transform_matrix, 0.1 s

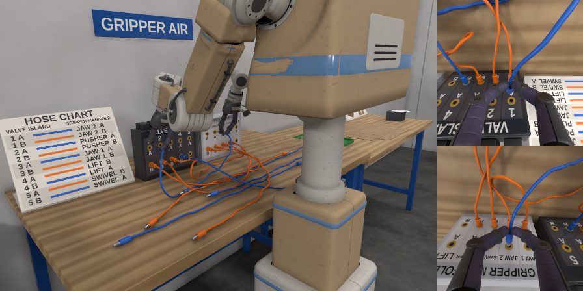R 528 -172 136, 36 0 -93, -1 100 0, 3, tips 0 -10 147, 0 9 147. L 527 153 136, 36 1 -93, -1 100 0, 2, tips 0 9 147, 0 -9 147. Base. Camera -352 692 416, 70 -66 -27, -69 -73 -3
right matrix: -0.934 -0.010 0.358 0.528 -0.009 1.000 0.004 -0.172 -0.358 0.001 -0.934 0.136; gripper: 0.003; thumb: 0.000 -0.010 0.147; index: 0.000 0.009 0.147
left matrix: -0.935 -0.008 0.356 0.527 -0.006 1.000 0.006 0.153 -0.356 0.003 -0.935 0.136; gripper: 0.002; thumb: 0.000 0.009 0.147; index: 0.000 -0.009 0.147
base: 0.000 0.000 0.000

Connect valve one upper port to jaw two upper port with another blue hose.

right matrix: -0.934 -0.010 0.357 0.535 -0.009 1.000 0.004 -0.171 -0.357 0.001 -0.934 0.133; gripper: 0.000; thumb: 0.000 -0.002 0.143; index: 0.000 -0.001 0.143
left matrix: -0.935 -0.009 0.355 0.533 -0.007 1.000 0.006 0.155 -0.356 0.003 -0.935 0.145; gripper: 0.000; thumb: 0.000 0.002 0.143; index: 0.000 0.001 0.142
